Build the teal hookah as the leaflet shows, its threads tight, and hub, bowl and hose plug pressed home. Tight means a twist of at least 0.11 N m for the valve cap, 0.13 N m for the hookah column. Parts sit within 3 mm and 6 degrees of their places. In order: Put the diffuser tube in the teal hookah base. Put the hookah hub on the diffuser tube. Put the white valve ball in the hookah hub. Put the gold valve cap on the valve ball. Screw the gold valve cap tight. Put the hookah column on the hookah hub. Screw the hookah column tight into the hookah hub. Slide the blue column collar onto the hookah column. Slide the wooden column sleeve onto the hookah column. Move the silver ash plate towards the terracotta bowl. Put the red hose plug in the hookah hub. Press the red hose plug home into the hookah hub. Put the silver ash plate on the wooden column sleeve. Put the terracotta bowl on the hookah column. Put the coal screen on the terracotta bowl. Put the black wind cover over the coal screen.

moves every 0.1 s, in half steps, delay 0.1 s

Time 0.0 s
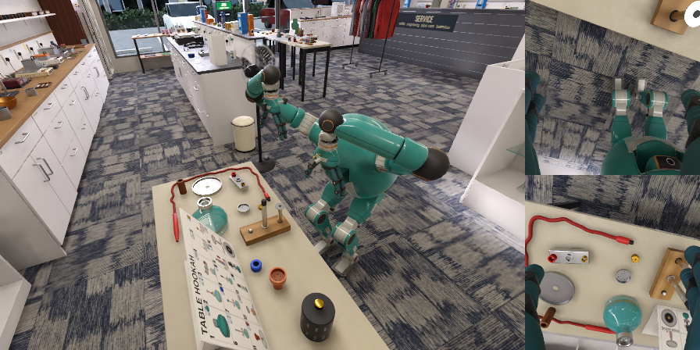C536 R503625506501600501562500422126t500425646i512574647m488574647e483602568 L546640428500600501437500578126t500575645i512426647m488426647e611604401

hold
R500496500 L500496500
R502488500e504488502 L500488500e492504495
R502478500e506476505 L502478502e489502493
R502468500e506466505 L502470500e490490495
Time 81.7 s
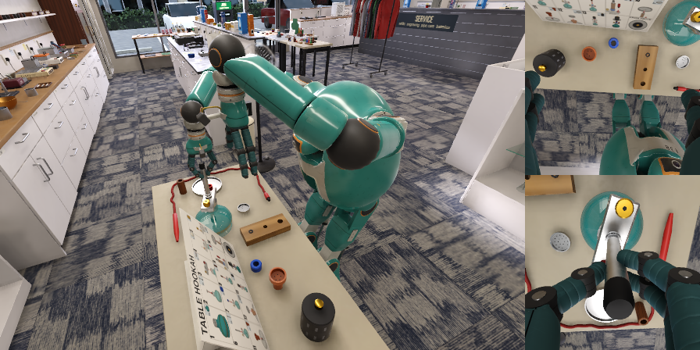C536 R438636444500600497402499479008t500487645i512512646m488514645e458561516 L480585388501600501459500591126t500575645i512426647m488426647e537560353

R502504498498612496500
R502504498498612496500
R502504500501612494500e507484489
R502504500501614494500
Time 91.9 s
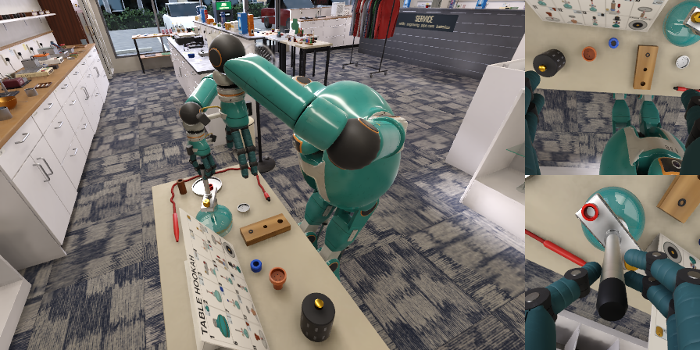C536 R438636444500600500591500458018t500482646i512518647m488516647e455570516 L480585388501600501459500591126t500575645i512426647m488426647e537560353

R500498500500496500500i500494500m500495500
R500500500500506500500i500495500m500495500
R500500500500546500500i500494500m500495500
R500500502500590500500t500506498i500497499m500497499
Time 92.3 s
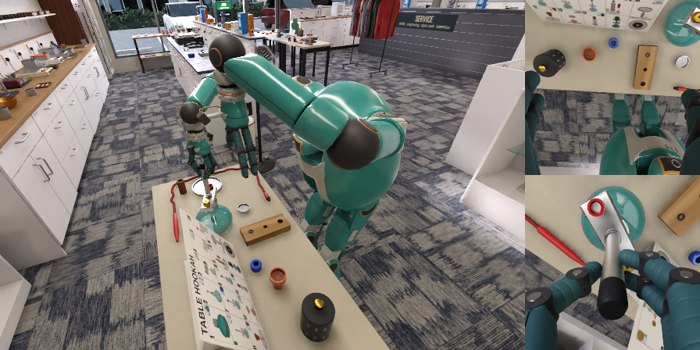C536 R438636444500600500590500457013t500482646i512513647m488512647e455570516 L480585388501600501459500591126t500575645i512426647m488426647e537560353

R502502502498612500500t500515494i500492496m500491496e504486500
R502502502498616500500t500522490i500487493m500486492
R502500502498616500500t500522490i500486493m500484492
R504500500498616500500i500485493m500483492e504482498
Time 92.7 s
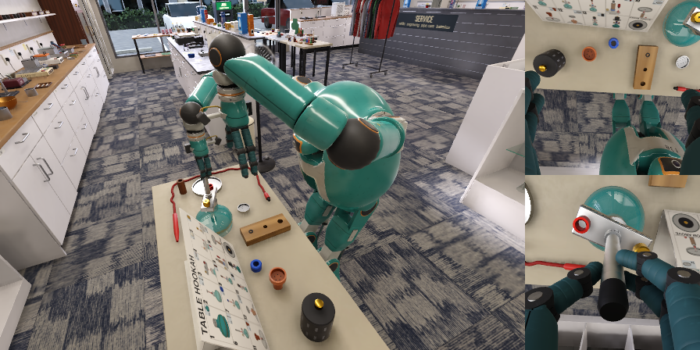C536 R438636444500600500531500405009t500485645i512511646m488511646e456568516 L480585388501600501459500591126t500575645i512426647m488426647e537560353

R504500500500616498500
R504500500498616498500
R504500498498618500500e504484496
R506500499498616500500
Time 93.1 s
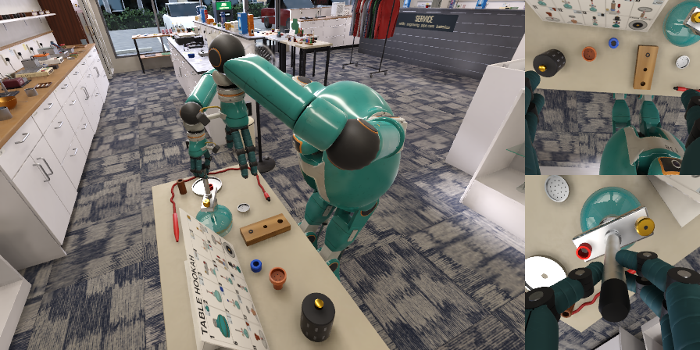C536 R438636444500600500449500414009t500485645i512511646m488511646e457564516 L480585388501600501459500591126t500575645i512426647m488426647e537560353

R506500499498616498500
R504500496498616498500e507482493
R504500496500616498500
R504500496500616500500
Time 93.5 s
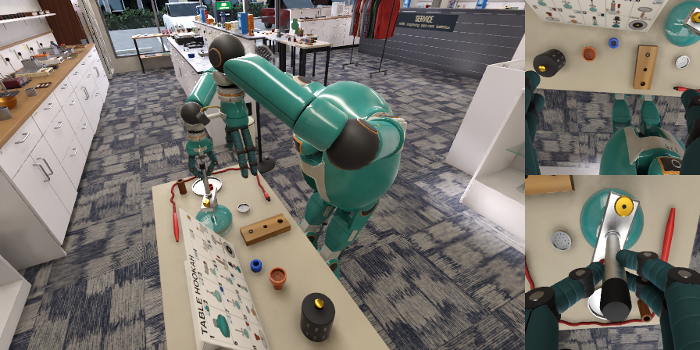C536 R438637444500600500402500483009t500485645i512511646m488511646e458561514 L480585388501600501459500591126t500575645i512426647m488426647e537560353

R504500496498616500500e509480491
R504500496498616500500
R504498496498616500500
R502500496498616500500e509480489
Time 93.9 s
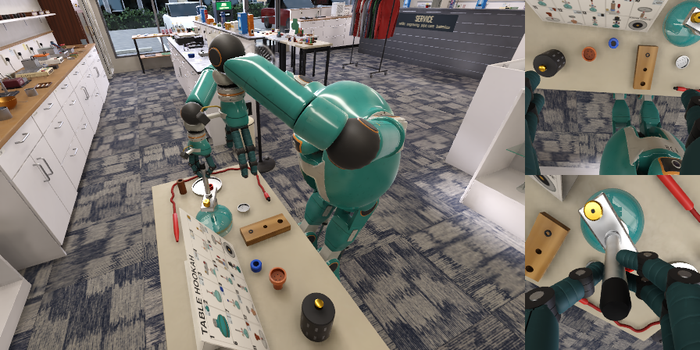C536 R438637444499600500422499563009t500486645i512512646m488511646e459557512 L480585388501600501459500591126t500575645i512426647m488426647e537560353

R502500496498616498500
R502498496498608498500
R502498496498568500500
R502498496500526500500
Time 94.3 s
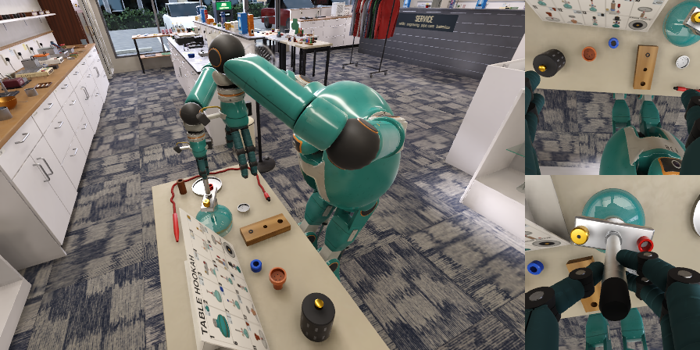C536 R438637444500600500490500600009t500486645i512512646m488511646e461554511 L480585388501600501459500591126t500575645i512426647m488426647e537560353

R504498496500504500500
hold
hold
R502498496498500500500t500515493i500488495m500486494e504492498
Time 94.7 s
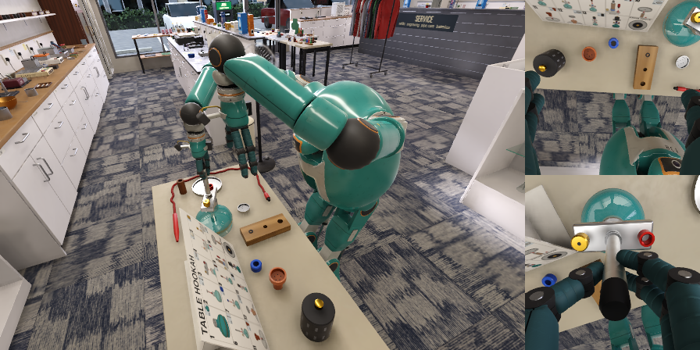C536 R438637444500600501496499600009t500486645i512512646m488511646e461554510 L480585388501600501459500591126t500575645i512426647m488426647e537560353

Rt500505498i500496498m500495498
Rt500499500i500501500m500501500
R504498496500490500500t500498500i500502500m500502500
R504500496500450500500t500497500i500503500m500503500
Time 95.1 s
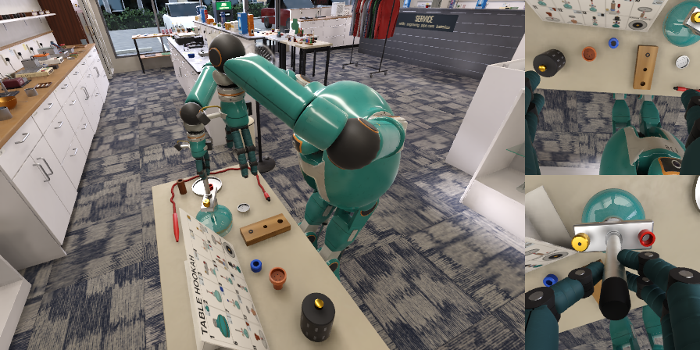C536 R438636444500600500496500600012t500484645i512514647m488513647e462553510 L480585388501600501459500591126t500575645i512426647m488426647e537560353

R504500498500406500500t500496500i500503500m500503500
R504500500500386500500t500493500i500508499m500510499e491516509
R502500500502382500500i500508499m500511499
R500500500502382502500m500508499
